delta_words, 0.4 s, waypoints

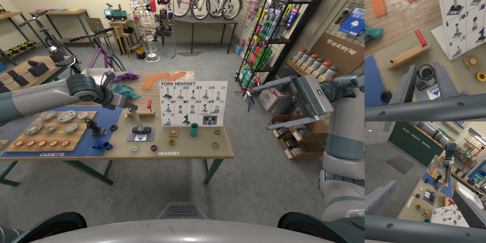R 273 286 300, -96 27 -9, -19 -40 89, 128. L -269 445 476, 19 82 54, 94 0 -34, 39. Base. Head 0 50. Camera 676, 0 77 64, 100 0 0

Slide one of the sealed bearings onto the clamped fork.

R right 0 L right 1 down 11 near 1 close 10 B500500500
